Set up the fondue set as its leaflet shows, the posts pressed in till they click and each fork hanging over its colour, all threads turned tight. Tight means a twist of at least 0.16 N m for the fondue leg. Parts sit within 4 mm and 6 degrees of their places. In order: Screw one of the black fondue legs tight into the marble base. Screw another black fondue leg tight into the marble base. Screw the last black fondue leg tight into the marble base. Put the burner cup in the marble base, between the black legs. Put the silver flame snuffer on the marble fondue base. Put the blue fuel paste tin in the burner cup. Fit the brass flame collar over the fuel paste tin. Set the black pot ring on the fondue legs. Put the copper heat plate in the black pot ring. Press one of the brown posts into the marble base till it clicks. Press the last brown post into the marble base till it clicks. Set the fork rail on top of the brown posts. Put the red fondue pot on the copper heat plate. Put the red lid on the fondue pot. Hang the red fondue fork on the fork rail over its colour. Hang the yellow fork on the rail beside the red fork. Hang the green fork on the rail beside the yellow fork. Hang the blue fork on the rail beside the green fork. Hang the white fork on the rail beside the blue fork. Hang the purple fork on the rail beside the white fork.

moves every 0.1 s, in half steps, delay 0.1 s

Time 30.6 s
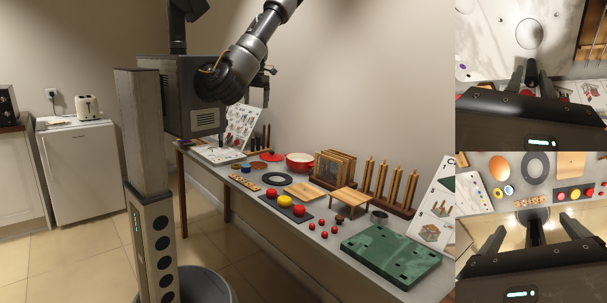C519 R533554551500600500561500421110e554451499 L491627666500600500456500590033e435535660

L500500500500392500500
L500500500500400500500e497510499
L500500500500436500500
hold
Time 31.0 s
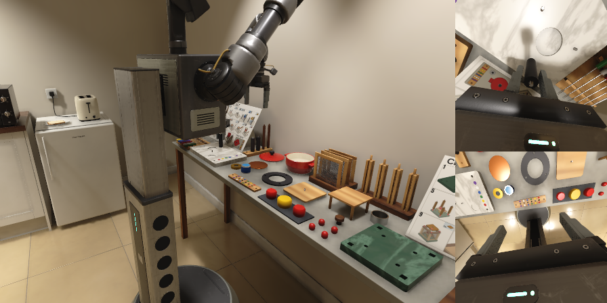C519 R533554551500600500561500421110e554451499 L491627666500600500407500537033e435537660

hold
hold
L500500500500520500467
L500500500500542500500
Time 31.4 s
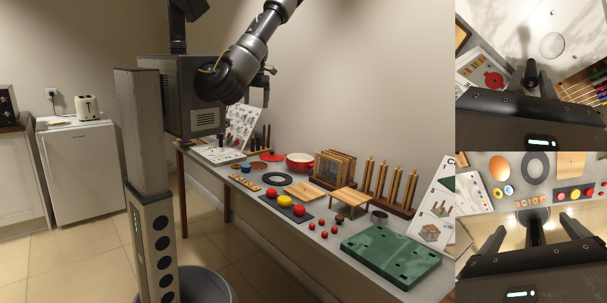C519 R533554551500600500561500421110e554451499 L491627666500600500406500535033e435537660

L500498500500570500500
L499498498500594500500
L499498498500606500500e501482502
L501498497500608500500
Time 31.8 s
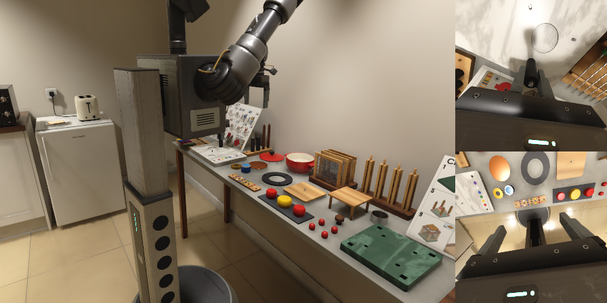C519 R533554551500600500561500421110e554451499 L490627666500600500439500579024e435535660

L501498497500608500500
L501498497500606500500
L501498497500608500500e510480502
L501498497500606500500
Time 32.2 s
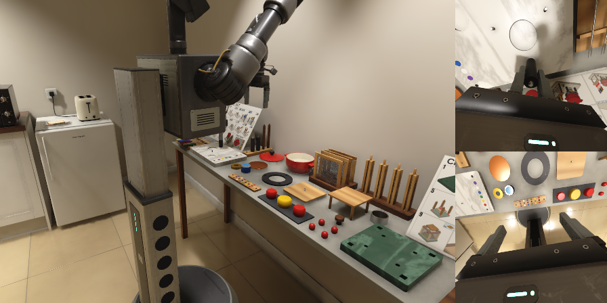C519 R533554551500600500561500421110e554451499 L490627666500600500513500599024e436531661

L501498497500608500500
L500498496500610500500
L500498496500608500500
L500498496500606500500e512480501
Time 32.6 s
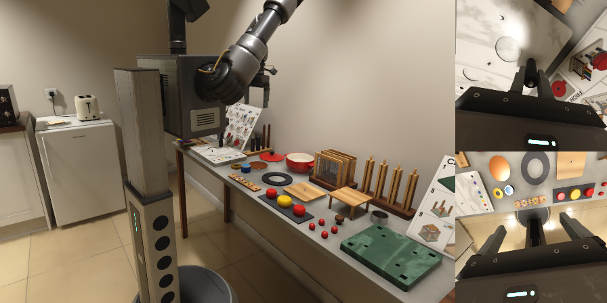C519 R533554551500600500561500421110e554451499 L490627666500600500580500560024e437529661

L500498496500608500500
L500498496500608500500
L499498494500610500500
L499498494500606500500
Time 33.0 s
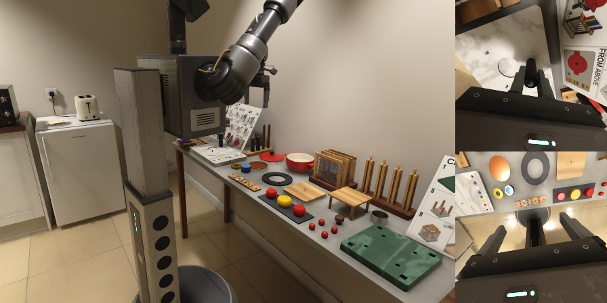C519 R533554551500600500561500421110e554451499 L491627666500600500599500485024e439525661

L499498494500606500500e512480501
L497498495500608500500
L497498495500608500500e503492501
L497498495500606500500
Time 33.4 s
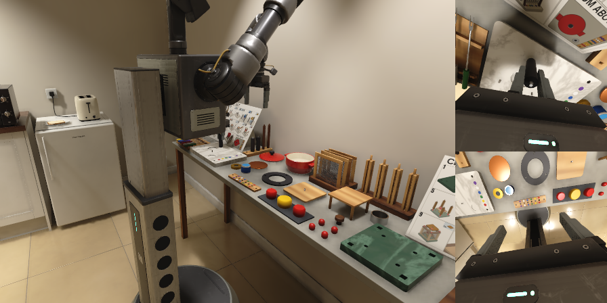C519 R533554551500600500561500421110e554451499 L491627666500600500559500419024e441522660

L497498495500608500500e498502501
L496498497500608500500
L496498497500608500500e496502502
L496498497500608500500
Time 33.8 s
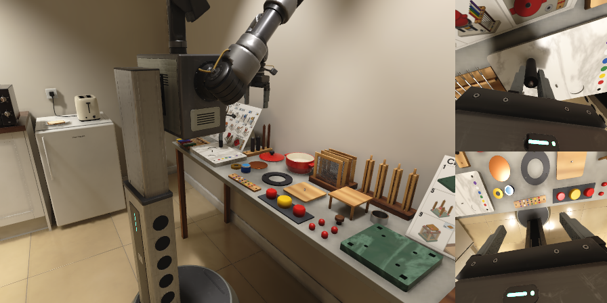C519 R533554551500600500561500421110e554451499 L491627666500600500485500401024e441522660

L496498497500608500500e498498501
L496498497500606500500e497504499
L497498499500608500500
L497498499500598500500
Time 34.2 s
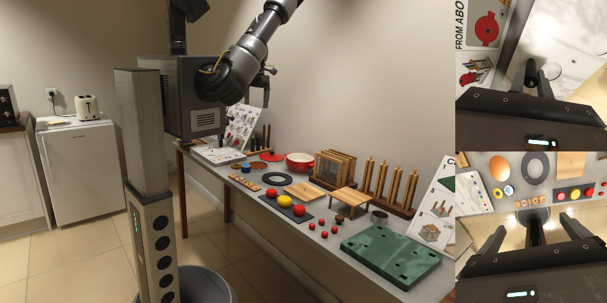C519 R533554551500600500561500421110e554451499 L491627666500600500419500441024e441521660

L497498499500564500500
L497498499500524500500
hold
hold
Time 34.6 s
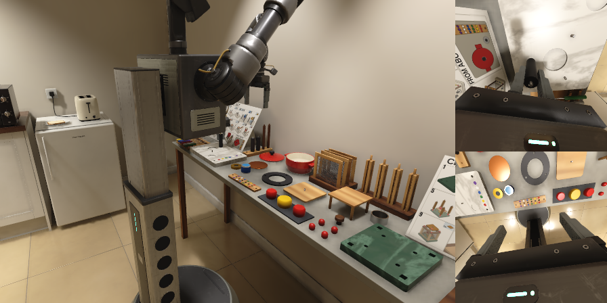C519 R533554551500600500561500421110e554451500 L491627666500600500403500476024e442520660

L497498499500480500510
L497498499500456500508
L497498499500426500500
L499498498500402500500
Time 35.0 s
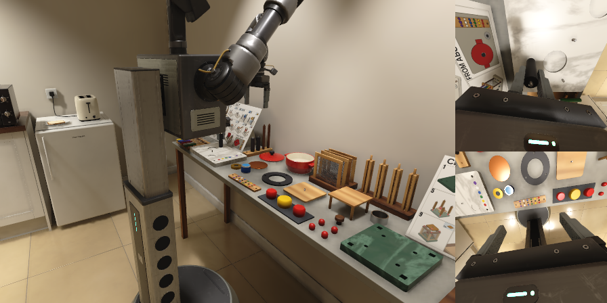C519 R533554551500600500561500421110e554451500 L491627666500600500410500456032e441522660

L500498500500390500500
L500500500500388500500
L500500500500390500500
L500500500500390500500
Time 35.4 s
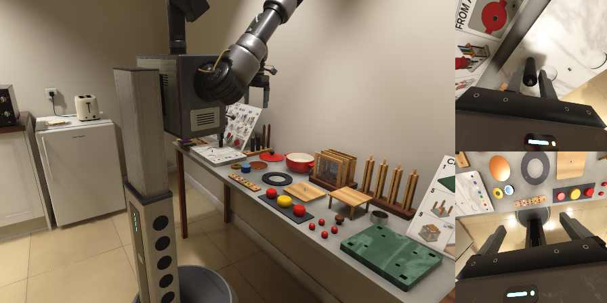C519 R533554551500600500561500421110e554451500 L490627666500600500469500405032e438526661

L500500500500388500500e498512501
L500500500500388500500
L502498499500390500500
L500500500500386500500
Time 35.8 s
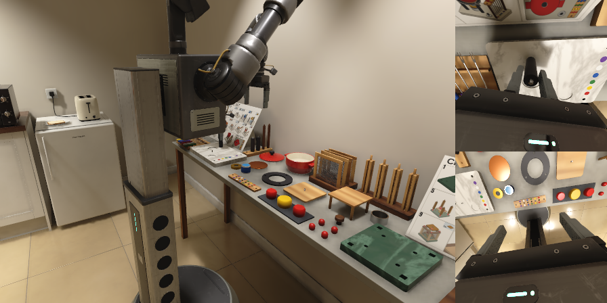C519 R533554551500600500561500421110e554451499 L491627666500600500548500412032e437529661

L500500500500386500500
L499500498500388500500
L500500500500390500500
L500500500498390501500e497508499
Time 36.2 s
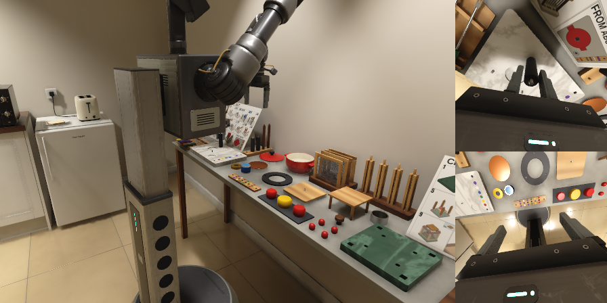C519 R533554551500600500561500421110e554451499 L490627666500600500597500476032e435533661

L500500500498388501500
L502498499501386502500
L500500500501390502500
L500500500500388500500e500498500
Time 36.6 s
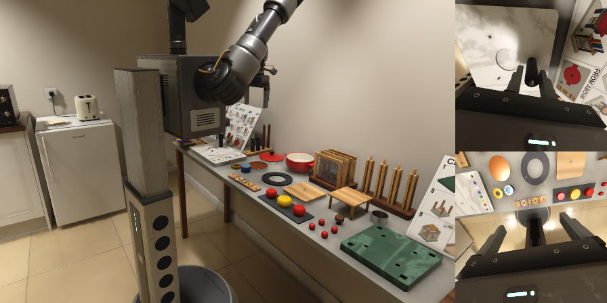C519 R533554551500600500561500421110e554451499 L491627666500600500584500555032e435536660

L499500498500388500500
L502498499500388500500e500498500
L499500498500388500500e503498501
L500498500500396500500
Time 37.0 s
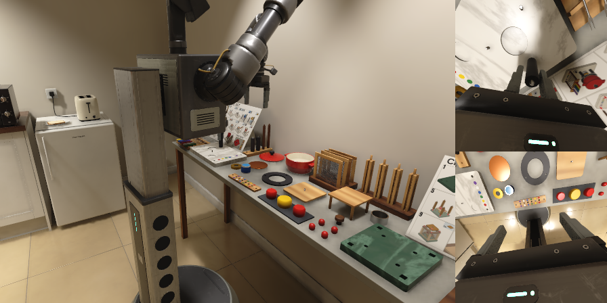C519 R533554551500600500561500421110e554451499 L490627666500600500516500599032e435535660

L500500500500434500500
hold
L500500500500496500500
hold
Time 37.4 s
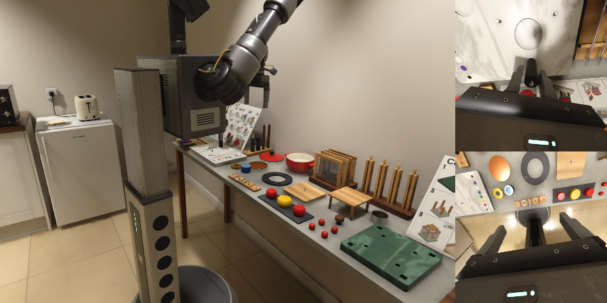C519 R533554551500600500561500421110e554451499 L490627666500600500477500597032e435536660

hold
L500498500500520500468
L500500500500544500500
L500500500500574500500
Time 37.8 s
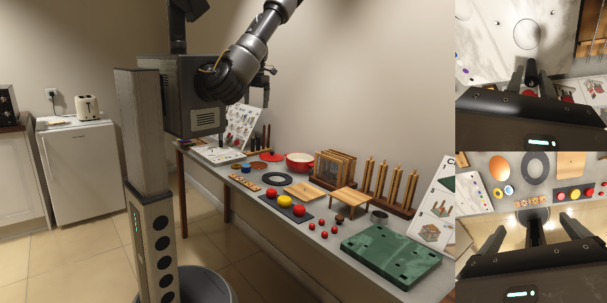C519 R533554551500600500561500421110e554451499 L490627666500600500491500600032e435536660

L501500497500598500500e505482502
L501498497500610500500
L500498500500612500500
L500500500500612500500
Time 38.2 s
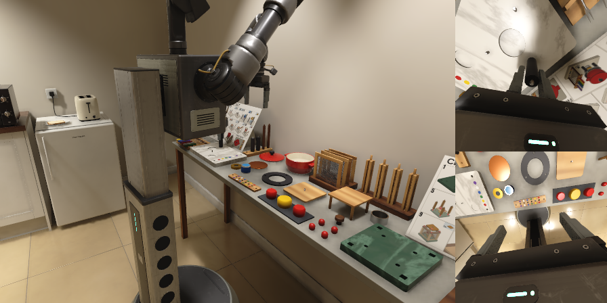C519 R533554551500600500561500421110e554451499 L491627666500600500563500578024e436532661

L498500496500612500500e507480501
L499500498500612500500
L499500498500614500500
L499500498500612500500
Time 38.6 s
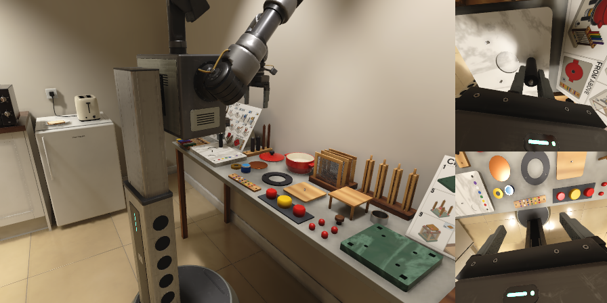C519 R533554551500600500561500421110e554451500 L491627666500600500600500506024e437529661

L499500498500612500500
L499500498500612500500
L499500498500614500500e511476499
L499500498500614500500
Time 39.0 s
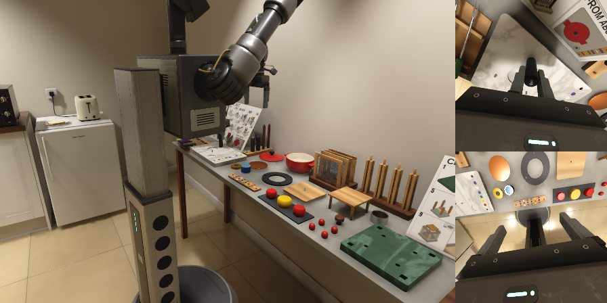C519 R533554551500600500561500421110e554451499 L491627666500600500571500430024e439525661

L499500498500612500500
L499500498500614500500
L499500498500614500500
L499500498500614500500e503496501
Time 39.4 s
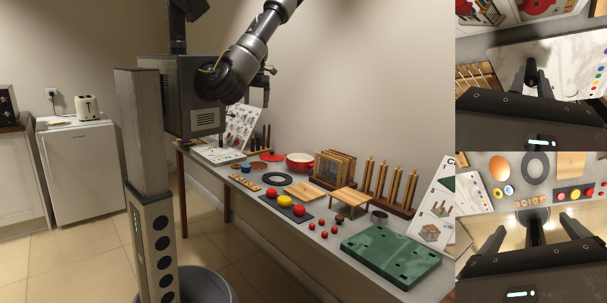C519 R533554551500600500561500421110e554451499 L491627666500600500496500400024e441522660

Re500500500 L501500497500614500500e498504501
L501498497500614500500
L500498496500608500500
L502498495499570498500
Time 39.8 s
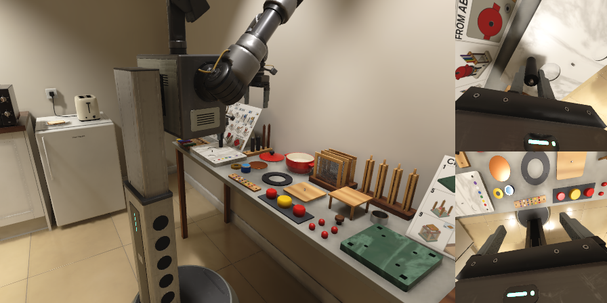C519 R533554551500600500561500421110e554451499 L491627666500600500426500433024e442521660

L498498496500528500500
hold
hold
L498498496500502500516
hold
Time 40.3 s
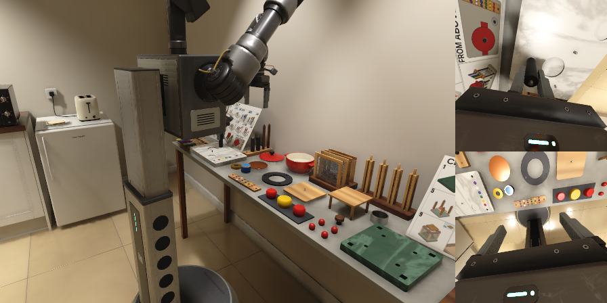C519 R533554551500600500561500421110e554451499 L491627666500600500418500442024e442520660

hold
hold
L501496502
L502478504
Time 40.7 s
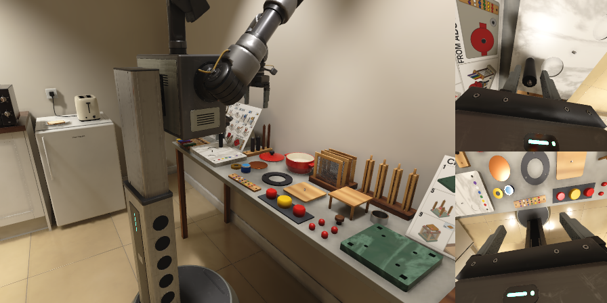C519 R533554551500600500561500421110e554451499 L490627665500600500418500443040e442520660

L502456504
L500444500
L504440495500496500500
L526444489498480501500
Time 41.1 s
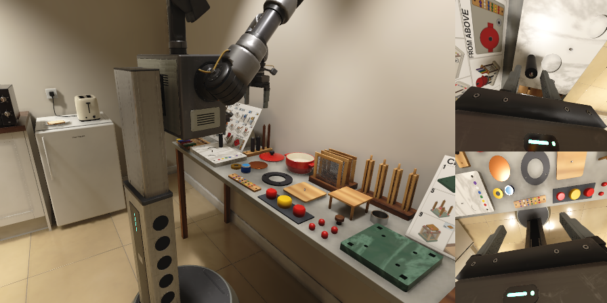C519 R533554551500600500561500421110e554451499 L491618666500600500418500443040e439514660

L551454480498462501500
L577470474501438502500
L590486469501418502500
L597498465500408500500
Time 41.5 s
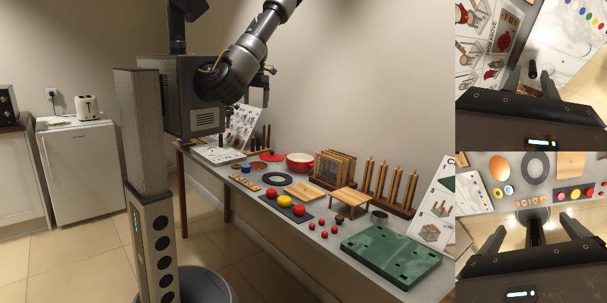C519 R532554551500600500561500421110e554451499 L503609662500600500442500418040e451512657

L596502464500408500500
L594504464500408500500
L594508464500408500500
L586512466500416500500e582520450
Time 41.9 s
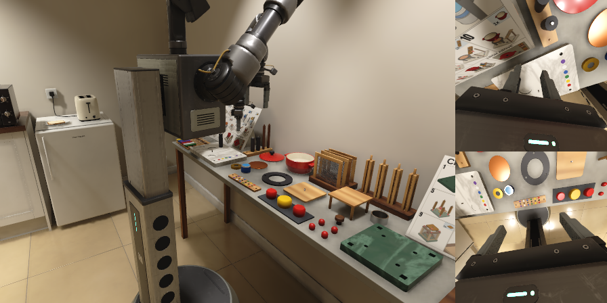C519 R533554551500600500561500421110e554451499 L523610654500600499507499400040e470518649

L577516471502428499500e574514452
L559520478502450499500
L536522486500472500500
L517516493
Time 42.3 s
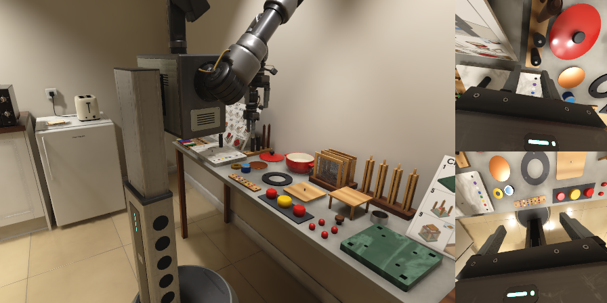C519 R533554551500600500561500421110e554451500 L538614649500600499551500414040e483523640

hold
hold
L500498500502500499500
L500498500
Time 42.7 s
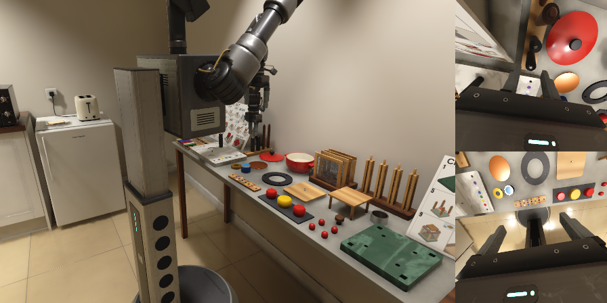C519 R533554551500600500561500421110e554451500 L539615648500600499553500415040e483523640

hold
L500504500
L501518502
L502536504
